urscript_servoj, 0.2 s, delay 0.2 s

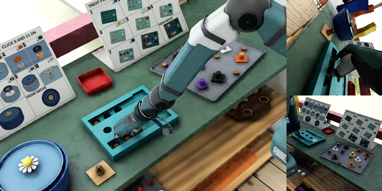R joints -44 48 102 -13 -37, 514 423 858, 39 -13 -91, 30 95 0, 14, tips 15 26 124, 15 68 125, 6 44 74. Torso joints 663. Camera -222 764 1785, 63 -36 -68, -57 -82 -9
servoj([-0.7640, 0.8452, 1.7774, -0.2343, -0.6413])
rq_move(217)
set_thumb([0.015, 0.026, 0.124])
set_index([0.015, 0.068, 0.125])
set_middle([0.006, 0.044, 0.074])
set_torso([0.663])

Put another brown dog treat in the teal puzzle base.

servoj([-0.7482, 0.7649, 1.8551, -0.2319, -0.6431])
rq_move(216)
